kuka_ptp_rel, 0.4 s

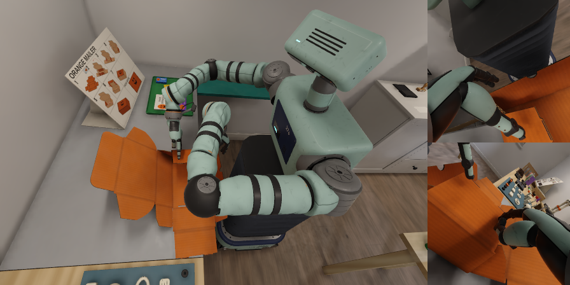R joints 67 51 -52 104 115 -71 -13, 480 -56 858, 0 9 -100, 0 100 9, 0, tips 27 65 80, 24 93 101, 5 34 53. L joints 99 28 -78 113 125 -93 -24, 329 -32 865, 37 17 -91, 84 36 40, 81, tips 13 11 103, 18 -89 104, 3 -90 105. Torso joints 175. Base. Camera 454 410 1486, -16 -61 -78, -99 7 14

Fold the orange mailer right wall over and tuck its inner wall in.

R: PTP_REL {A1 -6.25, A2 5.21, A3 6.09, A4 -1.61, A5 9.57, A6 0.60, A7 -9.09}
R: SET_index({index_x 0.6, index_y -0.7, index_z 0.0})
L: PTP_REL {A1 -1.89, A2 -1.87, A3 -1.32, A4 -1.65, A5 -2.94, A6 0.81, A7 -0.57}
